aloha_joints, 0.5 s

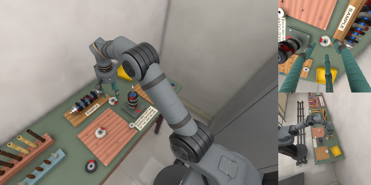R joints -5 11 48 70 -21 74 0, 669 -38 72, -1 0 -100, 45 90 -1, 67. Torso joints 761. Base. Camera 252 240 726, 37 -47 -80, -77 -64 2
[-0.088, 0.199, 0.835, 1.226, -0.364, 1.285, -0.004, 0.52, 0.761, 0.000, 0.000, 0.000]

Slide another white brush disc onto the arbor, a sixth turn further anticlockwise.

[-0.089, 0.202, 0.897, 1.275, -0.311, 1.142, -0.066, 0.52, 0.761, 0.000, 0.000, 0.000]
